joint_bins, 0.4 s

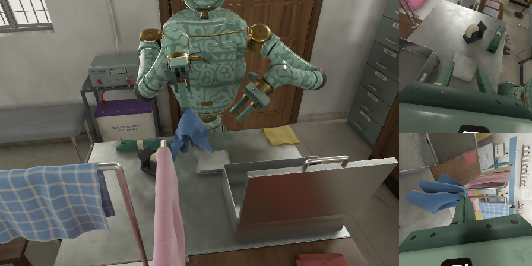R joints 79 3 -30 88 51 -115 -22, 686 -80 391, 84 10 -53, 53 0 85, 2. L joints 61 48 -45 119 108 -79 4, 479 98 223, 23 -72 -66, -97 -25 -5, 50. Torso joints 292. Base. Camera 1332 -43 769, -81 0 -59, 2 100 -3

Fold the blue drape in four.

142 118 149 143 159 78 145 7 110 134 145 131 125 155 117 126 128 128 128 128
